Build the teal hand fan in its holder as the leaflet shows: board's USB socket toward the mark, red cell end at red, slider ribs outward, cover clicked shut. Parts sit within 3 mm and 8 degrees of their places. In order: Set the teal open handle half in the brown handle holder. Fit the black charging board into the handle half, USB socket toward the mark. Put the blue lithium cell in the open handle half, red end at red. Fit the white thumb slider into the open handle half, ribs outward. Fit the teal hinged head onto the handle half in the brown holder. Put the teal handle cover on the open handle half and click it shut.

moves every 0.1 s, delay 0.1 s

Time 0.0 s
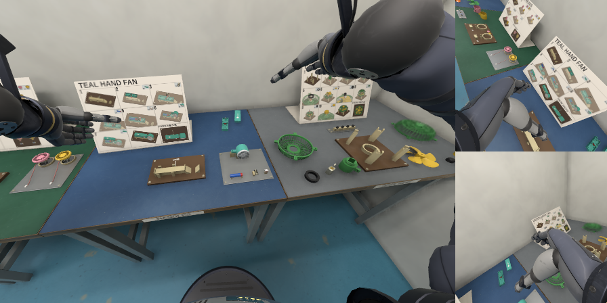C545 R534527353458561567574481564096t515488623i521606624m504606625r487607622l472604602e609534297 L411556337537561570592468480096t515512623i521394624m504394625r487393622l472396602e361560259

hold
B500500503
B500500512
B500500525
L499500499 B500500537
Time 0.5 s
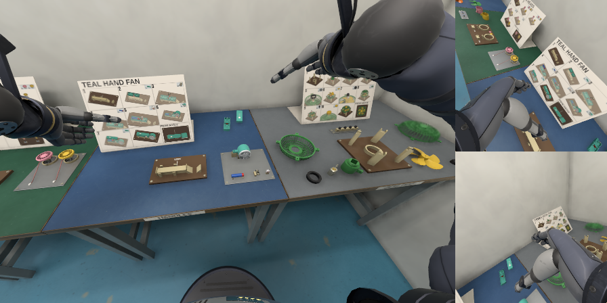C546 R534527353458561567574481564096t515488623i521606624m504606625r487607622l472604602e609534296 L411556337536561570593468480096t515512623i521394624m504394625r487393622l472396602e361560261

R498500500 L498500499 B500500548
R498500500 L498500499 B500500557
B500500565
R499499500 B500500572
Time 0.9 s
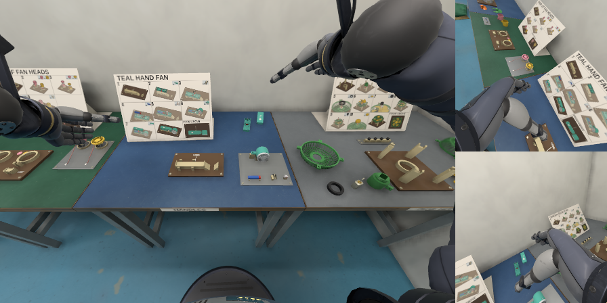C546 R534527353458561567574481564096t515488623i521606624m504606625r487607622l472604602e610534295 L410556337536561570593468480096t515512623i521394624m504394625r487393622l472396602e361559262

B500500576
L499500499 B500500579
B500500579
B500500578
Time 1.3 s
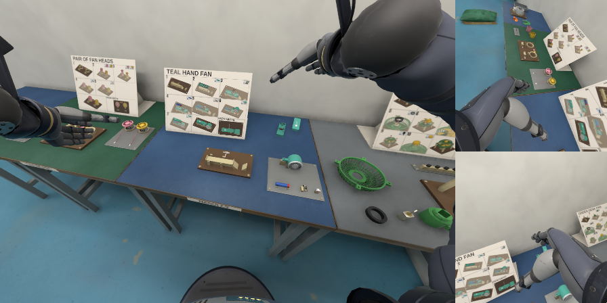C546 R534526353458561567574481564096t515488623i521606624m504606625r487607622l472604602e611534294 L410556337537561570592468480096t515512623i521394624m504394625r487393622l472396602e362559263

B500500574
B500500569
B500500562
L501500500 B500500553
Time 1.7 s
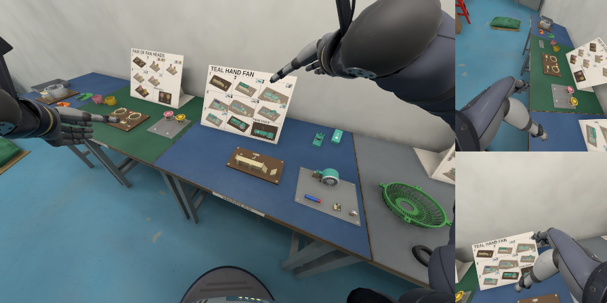C546 R534526353458561567574481564096t515488623i521606624m504606625r487607622l472604602e610534295 L410556337537561570592468480096t515512623i521394624m504394625r487393622l472396602e361559261

B500500542
B500500531
R502500500 L502499501 B500500519
B501500508
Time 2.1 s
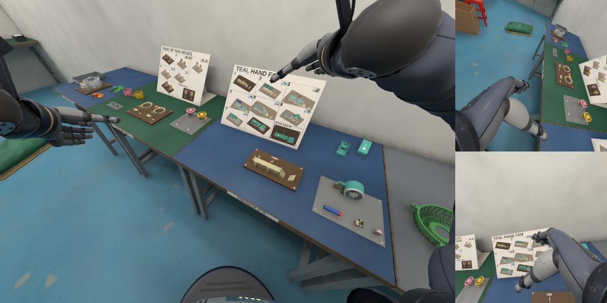C545 R534526353458561567574481564096t515488623i521606624m504606625r487607622l472604602e609534297 L410556337537561570592468480096t515512623i521394624m504394625r487393622l472396602e361559260

R502500499 L502500501 B509500501
B524500499
B539500499
L499503506 B550500500
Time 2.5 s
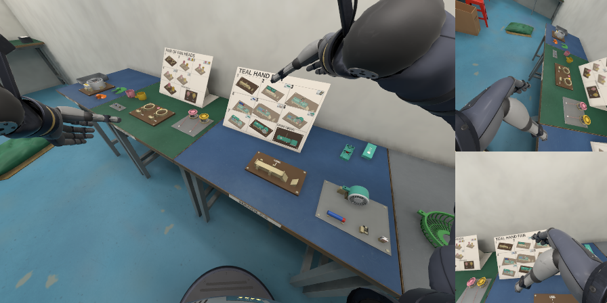C545 R534526353458561567574481564096t515488623i521606624m504606625r487607622l472604602e608534297 L411555337537560571592468480096t515512623i521394624m504394625r487393622l472396602e361560259

B557500500
R500501501 B558500500
B555500500
B547500500
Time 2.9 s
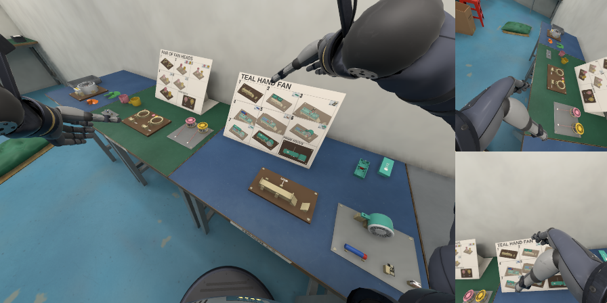C546 R534527353458562567574481564096t515488623i521606624m504606625r487607622l472604602e609534294 L411556337537561570592468480096t515512623i521394624m504394625r487393622l472396602e361560256

B535500500
B519500500
B506500498
B500500492
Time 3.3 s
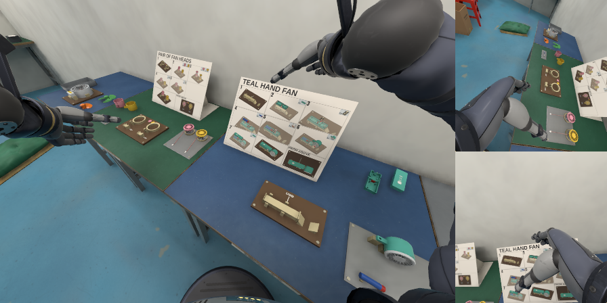C546 R534527353458562566574481564096t515488623i521606624m504606625r487607622l472604602e609534296 L411556337537561570592468480096t515512623i521394624m504394625r487393622l472396602e361559258

B499500484
B500500474
R502501503 L501501503 B500500466
B500500458
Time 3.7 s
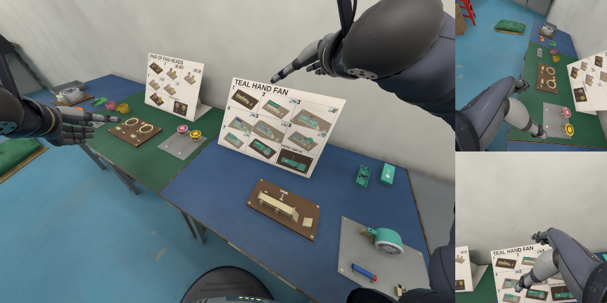C546 R534527353458561567574481564096t515488623i521606624m504606625r487607622l472604602e608534299 L411556337537561570592468480096t515512623i521394624m504394625r487393622l472396602e360560257

L502499499 B500500451
R501499498 B500500444
L501500501 B500500437
B500500432
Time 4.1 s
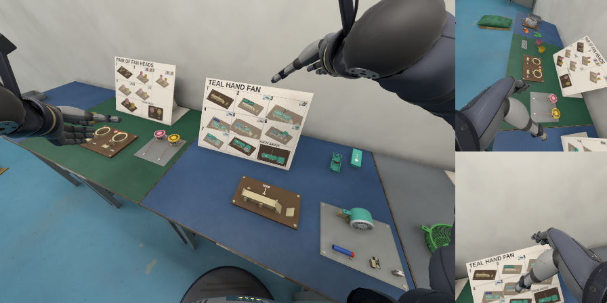C545 R534526353458561567574481564096t515488623i521606624m504606625r487607622l472604602e607534300 L411556337537561570592468480096t515512623i521394624m504394625r487393622l472396602e360560257

B500500427
R501500499 B500500423
B500500419
L501500500 B500500417
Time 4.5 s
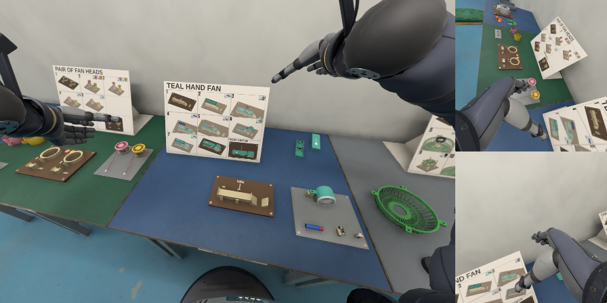C545 R535526353458561567574481564096t515488623i521606624m504606625r487607622l472604602e607534300 L411556337537561570592468480096t515512623i521394624m504394625r487393622l472396602e360560256

B500500416
B500500416
B500500416
B500500417
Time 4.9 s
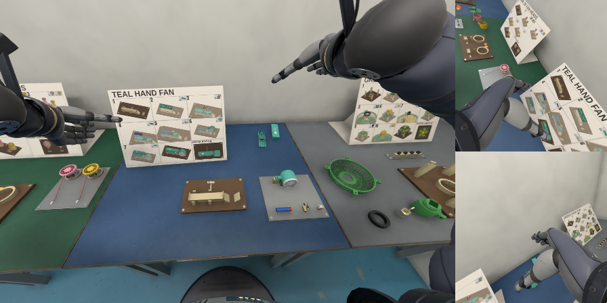C546 R535527353458561567574481564096t515488623i521606624m504606625r487607622l472604602e607534300 L411556337537561570592468480096t515512623i521394624m504394625r487393622l472396602e360560256

B500500420
B500500423
B500500427
B500500432
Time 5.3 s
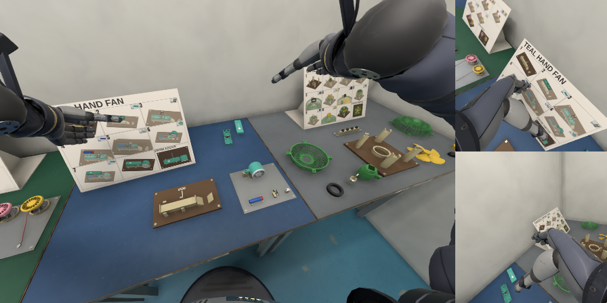C546 R534527353458561567574481564096t515488623i521606624m504606625r487607622l472604602e607534300 L411556337537561570592468480096t515512623i521394624m504394625r487393622l472396602e360560257

B500500438
L499500499 B500500444
B500500451
B500500459
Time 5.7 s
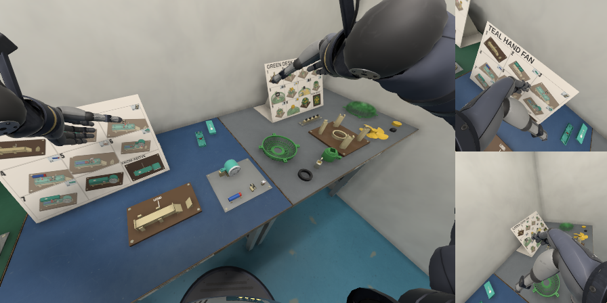C546 R534527353458561567574481564096t515488623i521606624m504606625r487607622l472604602e607534299 L411556337537561570592468480096t515512623i521394624m504394625r487393622l472396602e360560258

R499500500 B500500467
B500500475
R498500500 L499500499 B500500484
L498500499 B500500493
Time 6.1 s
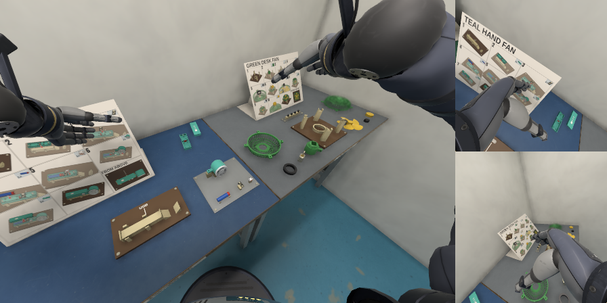C546 R534527353458561567574481564096t515488623i521606624m504606625r487607622l472604602e609534297 L411556337537561570592468480096t515512623i521394624m504394625r487393622l472396602e361560260

hold
hold
hold
hold
hold
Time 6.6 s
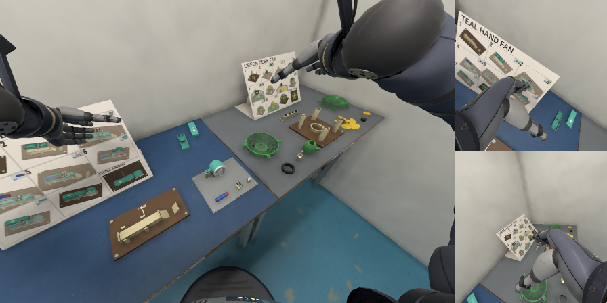C545 R534527353458561567574481564096t515488623i521606624m504606625r487607622l472604602e609534297 L411556337537561570592468480096t515512623i521394624m504394625r487393622l472396602e361560259

Li499500500m500513500r500505501
Li496500500m500539491r500528499l501515506
Li495500500m501557468r501560478l505546502
Li495500500m502547453r502559452l507564478
Lm502524459r504536447l506548454
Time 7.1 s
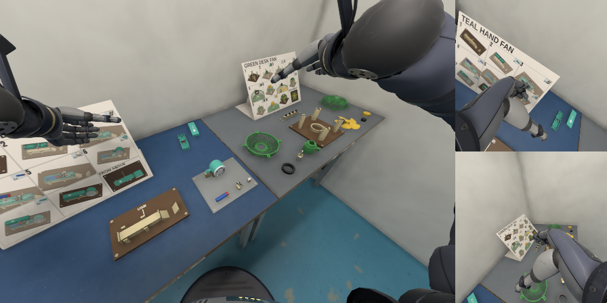C545 R534527353458561567574481564096t515488623i521606624m504606625r487607622l472604602e609534297 L411556337537561570592468480084t515512623i518394624m504433616r486424620l473414609e361560259

Ll503521458
Ll500500478
Lr500499497l500499493
Lr500500499l500499497
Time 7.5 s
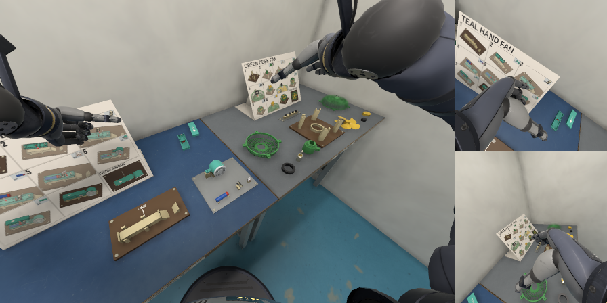C545 R534527353458561567574481564096t515488623i521606624m504606625r487607622l472604602e609534297 L411556337537561570592468480072t515512623i515395624m506456575r490460567l478462563e361560259

L502501501499502501500t500493502i500513502l501500498
L505503502498505502500t500488502i500517502
L508505504497509503500t500489501i500516501
L511506506495513505500t500489500i500511500
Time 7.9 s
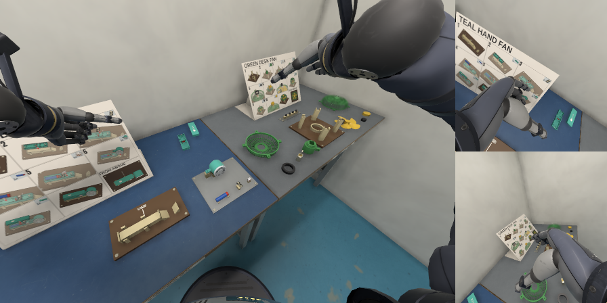C545 R534527353458561567574481564096t515488623i521606624m504606625r487607622l472604602e609534297 L412556337538562568592469477061t515507625i515406626m506457575r490460566l479461560e361560260

L513508507494516506500t500491500i500504500
L514508507494517506500t500490500i500504500
L514509507494517506500t500497500i500504500m500500499l500500499
L514508507494517506500t500486499i501517498m500500497r500499498l500500498
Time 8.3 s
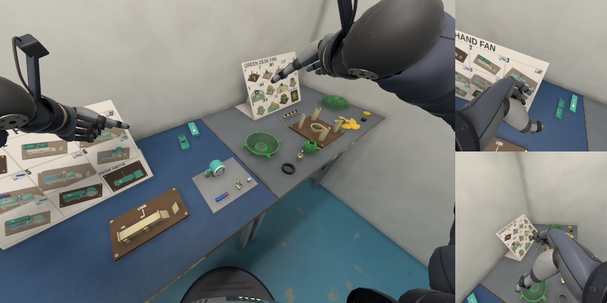C546 R534527353458561567574481564096t515488623i521606624m504606625r487607622l472604602e609534297 L417560340546571554588473460043t515494625i515415626m506457575r490460566l479461560e362561263

L514509507494517507500t500498500i500501500m500500499r500499500l501500500
L514509507495517507500t500498500m500500501
L514509508495517507500r500500501l500500501
L514510508495518507500
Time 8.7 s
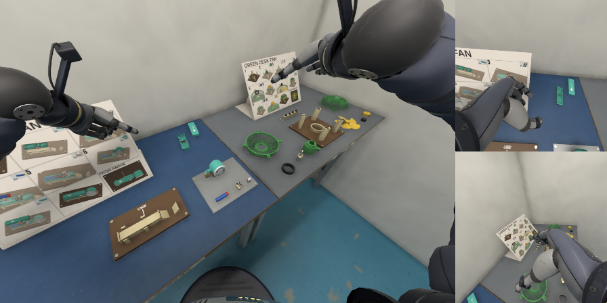C546 R534527353458561567574481564096t515488623i521606624m504606625r487607622l472604602e609534297 L423564342550579535578477441034t515487625i515421625m506457573r490459566l479461559e364563268

L513510509496518508500
L512509509497517508500
L512509510497516508500
L512510510497517508500
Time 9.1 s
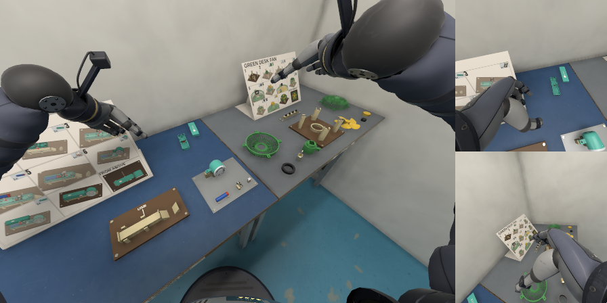C546 R534527353458561567574481564096t515488623i521606624m504606625r487607622l472604602e609534297 L429569345547587517562481424036t515488625i515418626m506456574r490459566l478461560e368565274

L512511510498517509500
L511511510499517509500
L510510510500517509500
L510510511500517508500
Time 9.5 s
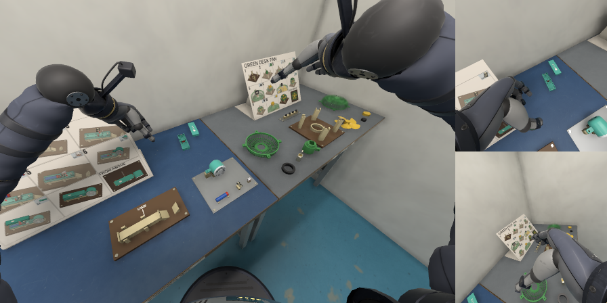C546 R534527353458561567574481564096t515488623i521606624m504606625r487607622l472604602e609534297 L433573349538593503543485411037t515488625i515418626m506456575r490459566l478461560e372566280

L510511511501517509500
L510511511501517509500
L509511511501516509500
L508511511501516509500
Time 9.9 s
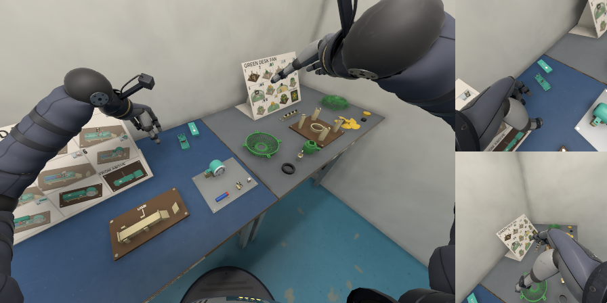C546 R534527353458561567574481564096t515488623i521606624m504606625r487607622l472604602e609534297 L437578353525597495521489403037t515488625i515418626m506456575r490459566l478461560e375567285

L509512511502517509500
L509512511502517509500
L508512511502517509500
L508512511502517508500e506498507
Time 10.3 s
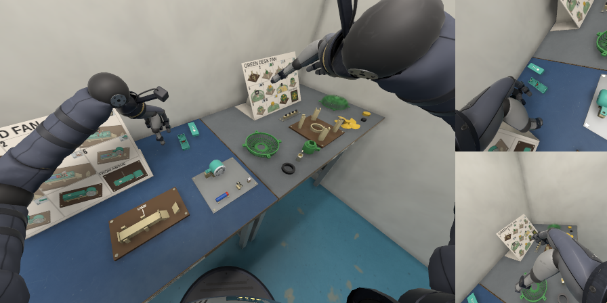C545 R534527353458561567574481564096t515488623i521606624m504606625r487607622l472604602e609534297 L440583358510599492498492400037t515488625i515418626m506456575r490459566l478461560e379568289

L507512511503517508500
L506512512504517508500
L506512512504517508500
L505513512504517507500
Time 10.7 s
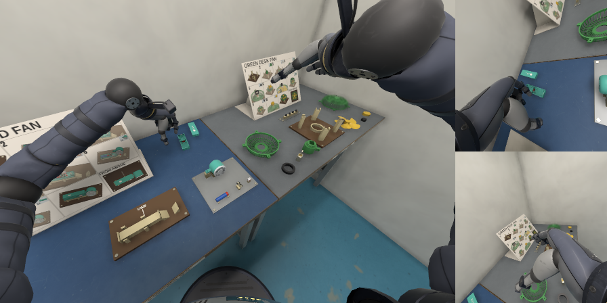C545 R534527353458561567574481564096t515488623i521606624m504606625r487607622l472604602e609534297 L443589363496600495473494404037t515488625i515418626m506456575r490459566l478461560e382568292

L504513512505517507500
L503513513506517507500
L503513513507517506500
L502514513507517505500
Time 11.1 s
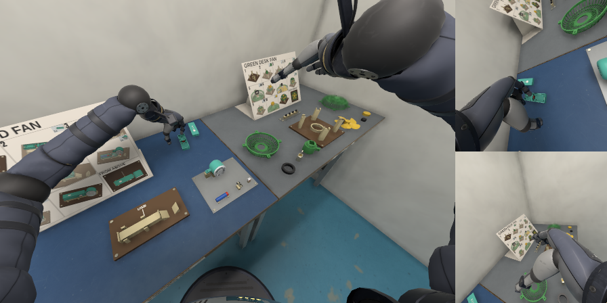C546 R534527353458561567574481564096t515488623i521606624m504606625r487607622l472604602e609534297 L444594369485599505451496413037t515488625i515418626m506456575r490459566l478461560e384569293

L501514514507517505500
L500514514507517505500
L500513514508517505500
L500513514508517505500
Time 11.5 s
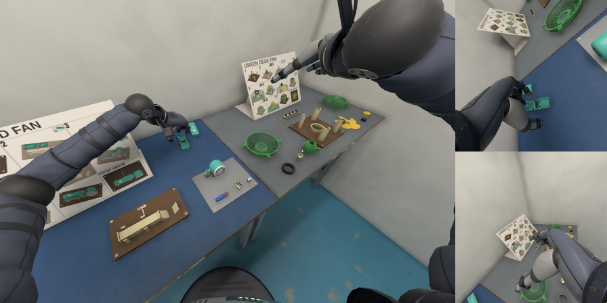C546 R534527353458561567574481564096t515488623i521606624m504606625r487607622l472604602e609534297 L445600375480596519430500428037t515488625i515418626m506456575r490459566l478461560e384572293

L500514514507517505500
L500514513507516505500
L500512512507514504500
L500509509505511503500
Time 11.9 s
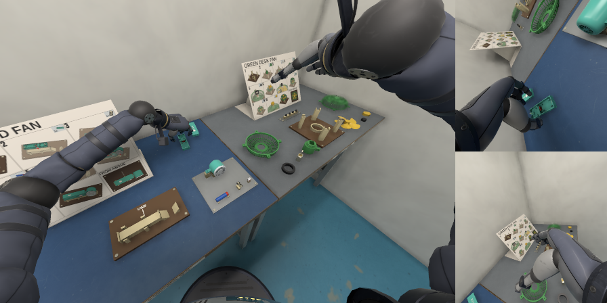C546 R534527353458561567574481564096t515488623i521606624m504606625r487607622l472604602e609534297 L445606382479592534415500447037t515488625i515418626m506456575r490459566l478461560e385574293

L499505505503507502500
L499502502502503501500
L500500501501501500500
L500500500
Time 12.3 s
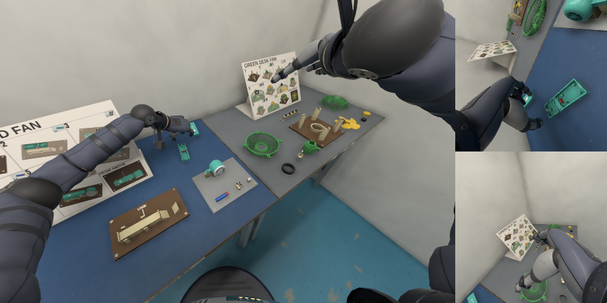C546 R534527353458561567574481564096t515488623i521606624m504606625r487607622l472604602e609534297 L444608385481589541409500457037t515488625i515418626m506456575r490459566l478461560e386575293

hold
L501499495
L503497484500501500500
L505496472500502500500
